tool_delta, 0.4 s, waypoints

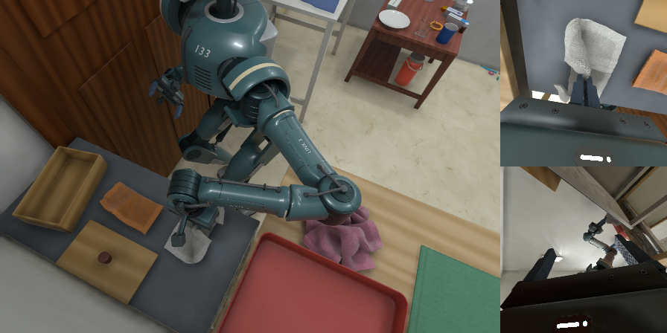R -273 792 715, 4 -27 -96, 62 76 -19, 110. L -103 718 245, 1 100 0, -91 1 42, 4. Base. Camera 1567, 4 86 50, 100 -5 0

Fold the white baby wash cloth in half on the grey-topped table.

R500500500 L501543526500500500496 B500500500
